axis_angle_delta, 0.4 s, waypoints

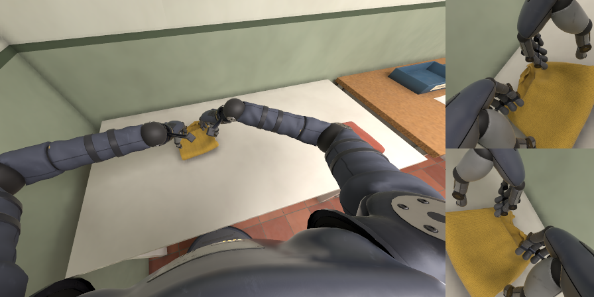R 570 -60 87, 12 0 -99, 76 64 9, 50, tips 15 15 124, 21 79 126, 4 79 125, -13 80 122, -27 82 110. L 550 65 85, 11 -1 -99, -94 33 -11, 50, tips 15 -15 124, 21 -79 125, 4 -79 125, -12 -80 122, -27 -83 110. Base. Head -13 55. Camera 120 -16 598, 55 -13 -82, -23 -97 0

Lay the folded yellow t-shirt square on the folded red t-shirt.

right position: -4.1 -0.2 -0.9; rotation: 0.06 -1.00 -0.01 3.5; gripper: 5.2; thumb: 0.0 -0.2 0.0; index: 0.0 0.1 0.0; middle: 0.0 0.1 0.0; ring: 0.0 0.1 0.0; little: 0.0 0.1 0.0
left position: -4.1 -0.6 -1.2; rotation: 0.02 -0.92 0.39 3.8; gripper: 5.1; thumb: 0.0 0.1 0.0; index: 0.0 -0.1 0.0; middle: 0.0 -0.1 0.0; ring: 0.0 -0.1 0.0; little: 0.0 0.0 0.0
